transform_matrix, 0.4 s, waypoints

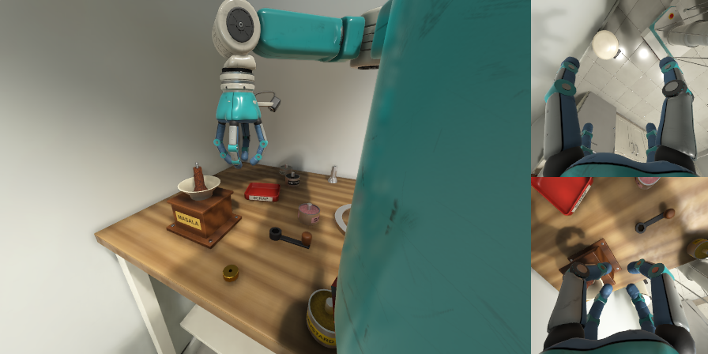R 350 -361 1049, 1 0 -100, -38 92 -1, 34, tips 0 -24 123, 24 0 123, 0 24 123, -24 0 123. L 323 483 1190, 0 0 -100, 0 -100 0, 126, tips 0 73 123, 73 0 123, 0 -73 123, -73 0 123. Base. Head -59 22. Camera 123 -80 1156, 47 -79 -38, -86 -51 0
right matrix: -0.925 -0.381 0.006 0.350 -0.381 0.925 -0.004 -0.361 -0.004 -0.006 -1.000 1.049; gripper: 0.034; thumb: 0.000 -0.024 0.123; index: 0.024 0.000 0.123; middle: 0.000 0.024 0.123; ring: -0.024 0.000 0.123
left matrix: 1.000 0.000 0.000 0.323 0.000 -1.000 0.000 0.483 0.000 0.000 -1.000 1.190; gripper: 0.126; thumb: 0.000 0.073 0.123; index: 0.073 0.000 0.123; middle: 0.000 -0.073 0.123; ring: -0.073 0.000 0.123
base: 0.000 0.000 0.000
head: -1.031 0.392

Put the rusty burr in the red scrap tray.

right matrix: -0.994 -0.113 0.002 0.429 -0.113 0.994 -0.002 -0.338 -0.001 -0.002 -1.000 1.078; index: 0.024 0.000 0.122; ring: -0.023 0.000 0.122
left matrix: 1.000 0.000 -0.002 0.324 0.000 -1.000 0.000 0.483 -0.002 0.000 -1.000 1.190
head: -1.029 0.393
